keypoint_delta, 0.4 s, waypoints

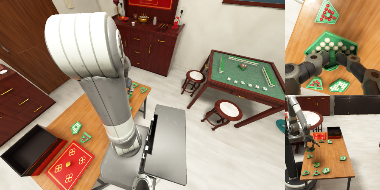R -143 616 481, -9 100 2, -100 -9 2, 7, tips 0 -17 175, 30 97 175, 0 14 178, -30 103 173. Base. Head -76 53. Camera 812, 0 80 60, 100 0 0

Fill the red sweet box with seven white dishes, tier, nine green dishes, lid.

R409499423491500498506501506t500512495i500498501m500483493r500491504 B500500500
